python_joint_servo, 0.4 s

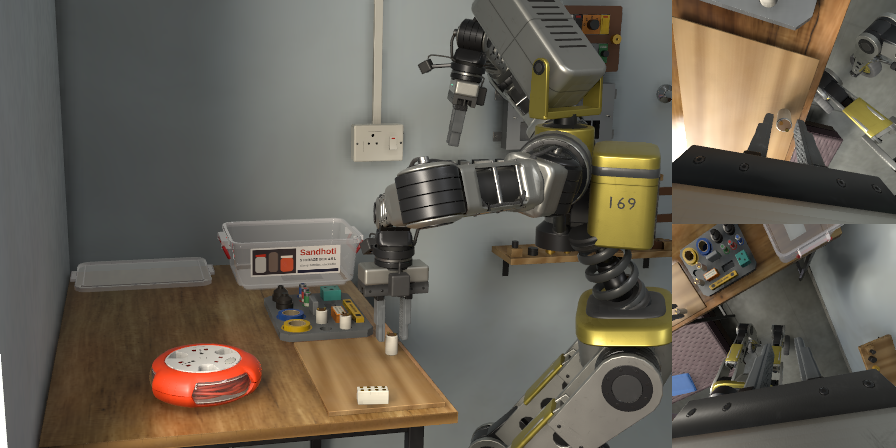R joints 127 56 -77 130 127 -103 66, 269 -181 323, 16 5 -99, 26 -96 -1, 30. L joints 103 66 -121 137 -100 74 11, 292 234 46, 0 0 -100, -86 -50 0, 30. Torso joints 315. Base. Camera -58 1747 594, 28 -93 -23, -96 -29 1
right.servo_j([2.216, 0.986, -1.346, 2.276, 2.210, -1.797, 1.151])
right.gripper.move(0.030)
left.servo_j([1.803, 1.155, -2.107, 2.396, -1.747, 1.288, 0.198])
left.gripper.move(0.030)
torso.move(0.315)
base.move(0.000, 0.000, 0.000)

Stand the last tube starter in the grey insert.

left.servo_j([1.777, 1.146, -2.118, 2.388, -1.781, 1.271, 0.207])
